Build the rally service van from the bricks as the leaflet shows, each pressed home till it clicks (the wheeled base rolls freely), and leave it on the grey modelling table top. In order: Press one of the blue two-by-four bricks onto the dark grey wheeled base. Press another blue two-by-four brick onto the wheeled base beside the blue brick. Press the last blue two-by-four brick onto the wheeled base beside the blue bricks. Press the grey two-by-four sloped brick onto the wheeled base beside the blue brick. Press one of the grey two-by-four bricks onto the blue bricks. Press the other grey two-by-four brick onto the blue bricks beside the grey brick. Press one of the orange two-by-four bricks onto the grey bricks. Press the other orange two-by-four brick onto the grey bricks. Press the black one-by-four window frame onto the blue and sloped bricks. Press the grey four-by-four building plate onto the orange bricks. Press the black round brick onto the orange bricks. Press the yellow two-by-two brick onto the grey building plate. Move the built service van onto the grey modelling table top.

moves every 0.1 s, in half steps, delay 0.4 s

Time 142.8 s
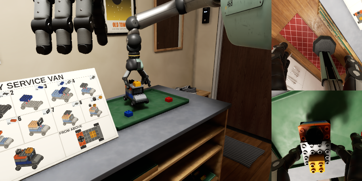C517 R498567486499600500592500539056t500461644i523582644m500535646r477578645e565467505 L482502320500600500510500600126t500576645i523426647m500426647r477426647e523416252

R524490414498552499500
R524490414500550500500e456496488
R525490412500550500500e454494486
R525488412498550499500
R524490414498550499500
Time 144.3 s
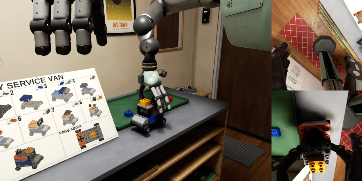C517 R512575431500600500566500425056t500461644i523581644m500535646r477577645e534472491 L481502320500600500510500600126t500576645i523426647m500426647r477426647e523416252

hold
hold
hold
Rt500523495m500468490
R504502495t500508499m500488498
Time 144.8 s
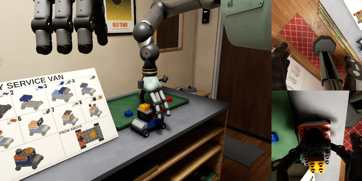C517 R512578431500600500563500422056t500461644i523581644m500535646r477577645e534474490 L482502320500600500510500600126t500576645i523426647m500426647r477426647e523417252

Rt500499500m500500501
Rm500501500
hold
R504496498t500499500
R504476498t500498500m500502500
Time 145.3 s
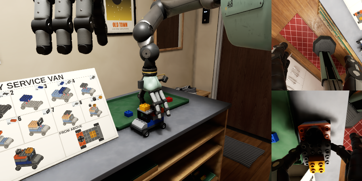C517 R512578431500600500563500422059t500459644i523581644m500536646r477577645e534474490 L482502320500600500510500600126t500576645i523426647m500426647r477426647e523417252

R504452495t500494500i500507496m500508500r500508496
R503426493499500502500t500490500i500512492m500512500r500514492
R504408495499500504500t500489500i500516489m500513500r500517490e525438517 Le475488537
R504400495503500513500t500488500i500513491m500512500r500513491e531424520
R506408492504500521500i500510493r500512492e538434520
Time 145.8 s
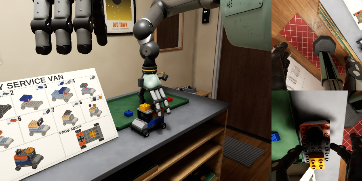C517 R513572431500600500563500423065t500457644i523582644m500539646r477578645e535471491 L482502320500600500510500600126t500576645i523426647m500426647r477426647e523416252

R506438492503500518500t500495500i500506495r500509493e538492523
R504474495501500508500i500503497e535526523
Rr500503497e526522516
Ri500504496
Ri500504496
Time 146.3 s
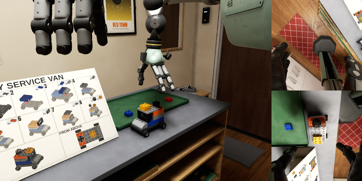C517 R513549431486599500563509423093t500443645i523601631m500555647r477599632e540457494 L482502320500600500510500600126t500576645i523426647m500426647r477426647e523416252

Ri500504496
hold
hold
R505500494
hold
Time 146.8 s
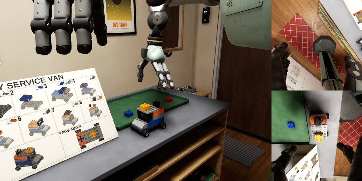C517 R512548431486599500562509422094t500443645i523599633m500555647r477602629e541459495 L481502320500600500510500600126t500576645i523426647m500426647r477426647e523416252

Ri500504496
hold
hold
hold
Ri500504496
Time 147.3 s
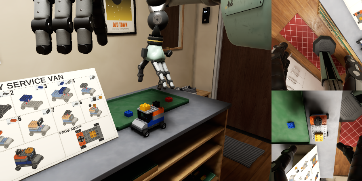C517 R512548431486599500562509422094t500443645i523598633m500555647r477602629e541459495 L482502320500600500510500600126t500576645i523426647m500426647r477426647e523416252

hold
hold
hold
Ri500504496
hold
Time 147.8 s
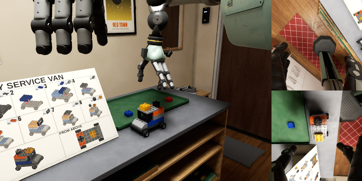C517 R512548431486599500562509422094t500443645i523598634m500555647r477602629e541459495 L482502320500600500510500600126t500576645i523426647m500426647r477426647e523416252

hold
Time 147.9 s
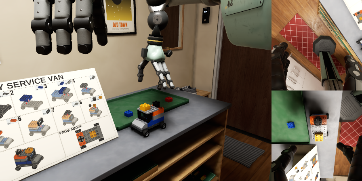C517 R512548431486599500562509422094t500443645i523598634m500555647r477602629e541459495 L482502320500600500510500600126t500576645i523426647m500426647r477426647e523416252

hold
hold
Ri500504497
hold
hold
Ri500504496
hold
Ri500504497
hold
hold
Ri500501499
done
